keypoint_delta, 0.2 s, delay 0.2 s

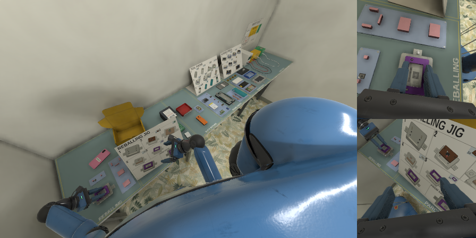R -78 665 257, -73 68 5, 6 0 100, 94. L -484 863 77, 49 76 41, 64 0 -77, 33. Base. Camera 1733, 0 80 60, 100 0 0

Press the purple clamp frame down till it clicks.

R498500501501501499501501499 L500511500503500496497501503 B500500500
